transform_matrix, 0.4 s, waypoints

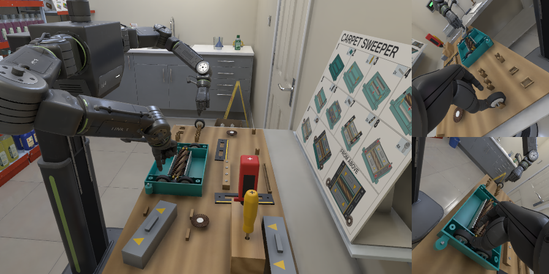R 339 -202 109, 0 -1 -100, 1 100 -1, 13, tips 13 21 104, 12 58 106, 5 36 62, -8 34 55, -17 33 50. L 401 283 96, 0 0 -100, 0 100 0, 12, tips 13 -22 104, 12 -57 105, 6 -36 62, -8 -34 56, -18 -33 50. Base. Camera 531 -886 548, -8 89 -44, 100 9 1
right matrix: -1.000 0.007 0.004 0.339 0.007 1.000 -0.005 -0.202 -0.004 -0.005 -1.000 0.109; gripper: 0.013; thumb: 0.013 0.021 0.104; index: 0.012 0.058 0.106; middle: 0.005 0.036 0.062; ring: -0.008 0.034 0.055; little: -0.017 0.033 0.050
left matrix: -1.000 -0.004 0.003 0.401 -0.004 1.000 -0.002 0.283 -0.003 -0.002 -1.000 0.096; gripper: 0.012; thumb: 0.013 -0.022 0.104; index: 0.012 -0.057 0.105; middle: 0.006 -0.036 0.062; ring: -0.008 -0.034 0.056; little: -0.018 -0.033 0.050
base: 0.000 0.000 0.000

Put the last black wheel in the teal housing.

right index: 0.012 0.058 0.105
left matrix: -1.000 -0.004 0.003 0.403 -0.004 1.000 -0.001 0.283 -0.003 -0.001 -1.000 0.074; gripper: 0.015; thumb: 0.012 -0.020 0.104; index: 0.012 -0.059 0.105; middle: 0.006 -0.036 0.061; little: -0.017 -0.033 0.050
